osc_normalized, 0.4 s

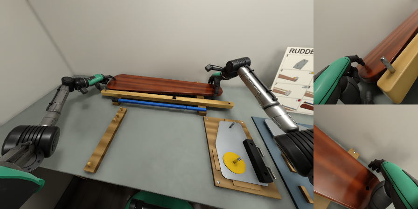R 709 -219 40, -2 0 -100, 100 0 -2, 96, tips 15 -24 116, 21 117 117, 4 118 118, -13 119 115, -28 115 94. L 671 451 22, 47 -25 -85, -75 41 -53, 45, tips 16 -16 108, 22 -107 119, 6 -43 74, -10 -40 66, -21 -39 60. Base. Head 10 38. Camera 142 15 433, 69 14 -71, 17 -98 -2

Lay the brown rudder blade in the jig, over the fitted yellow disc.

[-0.001, 0.000, -0.010, 0.000, 0.000, 0.000, -1.00, 0.000, 0.000, 0.000, 0.000, 0.000, 0.000, 0.000, 0.000, 0.000, 0.000, 0.000, 0.000, 0.000, 0.000, 0.000, 0.001, 0.002, -0.006, 0.000, 0.000, 0.000, -0.01, 0.000, 0.000, 0.000, -0.003, -0.047, -0.007, 0.000, 0.000, 0.000, 0.000, 0.000, 0.000, 0.000, 0.000, 0.000, 0.000, 0.000, 0.000, 0.000, 0.000]
